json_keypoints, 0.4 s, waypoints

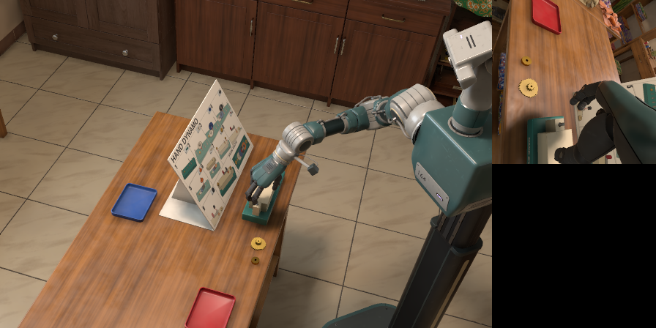R 377 -346 131, -2 -18 -98, 97 25 -6, 71, tips 15 4 125, 24 89 126, 6 89 125, -10 41 65, -21 39 59. Base. Camera 983 747 1481, -31 -64 -70, -92 39 6
{"arm": {"points": [379.1, -324.5, 249.4, 333.2, -357.3, 134.2, 420.8, -335.0, 128.6], "thumb": [15.0, 3.7, 124.7], "index": [24.2, 89.2, 125.6], "middle": [6.4, 89.3, 125.5], "ring": [-10.3, 41.0, 65.2], "little": [-21.3, 38.9, 58.9]}, "base": [0.0, 0.0, 0.000]}

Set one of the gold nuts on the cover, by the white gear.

{"arm": {"points": [418.5, -260.3, 222.0, 400.9, -312.2, 106.1, 443.4, -232.8, 99.3], "thumb": [15.1, 3.4, 124.7], "index": [24.2, 89.9, 125.5], "middle": [6.3, 89.8, 125.5], "ring": [-10.3, 39.9, 65.8], "little": [-20.8, 39.0, 58.9]}, "base": [0.6, 0.3, 0.000]}
